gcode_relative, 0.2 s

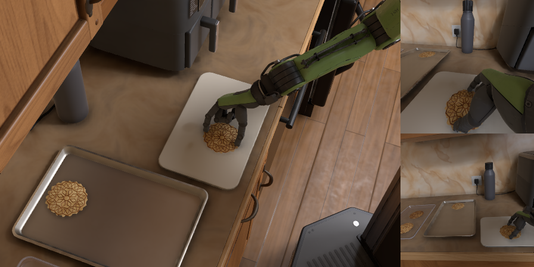R 443 -304 933, 41 33 -85, 62 -78 0, 50, tips 16 2 125, 16 90 125, 6 44 64, -10 41 57. Camera 891 469 2169, -26 -52 -81, -91 41 3

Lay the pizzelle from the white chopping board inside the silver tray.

G91 G1 X-0.1 Y0.1 Z5.2 A0.0 B-0.1 C-0.3 S35.8
M100 (middle) 0.0 1.0 -0.8
